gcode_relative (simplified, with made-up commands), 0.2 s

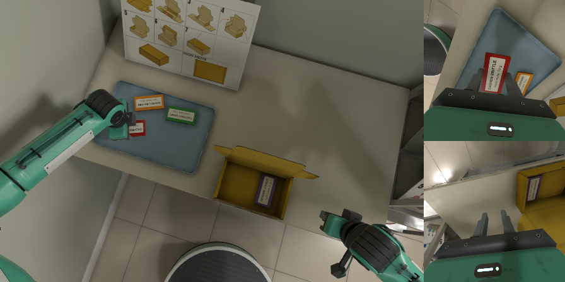R 516 -144 963, 24 10 -96, 0 99 10, 30. L 597 501 892, 1 0 -100, 92 38 1, 51. Base. Camera 443 180 1798, 21 6 -98, 30 -95 1

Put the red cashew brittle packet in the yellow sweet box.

T2 G91 G1 X-19.7 Y-56.6 Z12.8 A0.0 B0.1 C12.4 S41.4
